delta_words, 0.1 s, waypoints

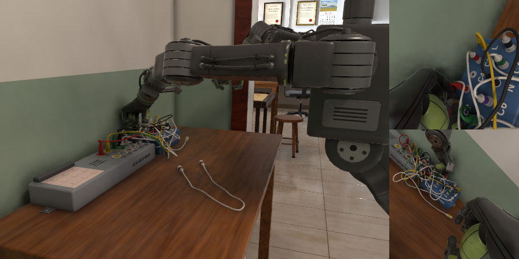R 116 132 1135, -1 100 0, -99 -1 17, 13, tips 17 27 107, 17 67 108, 7 44 74, -10 40 66, -21 39 60. L -194 274 1084, -12 99 -7, 63 2 -77, 2, tips 19 -33 107, 19 -55 110, 6 -45 62, -10 -43 55, -22 -42 51. Base. Camera 333, 0 23 97, 100 -1 0

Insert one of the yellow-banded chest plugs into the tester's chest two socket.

R left 1 down 1 away 1 tipaway 0 open 1t500499500i499501500m500500500r500500500l500500500 L right 2 down 19 near 2 tipnear 1 tipright 1 close 2t501479486i505523482m500500501r500500500l501501500 B500499500
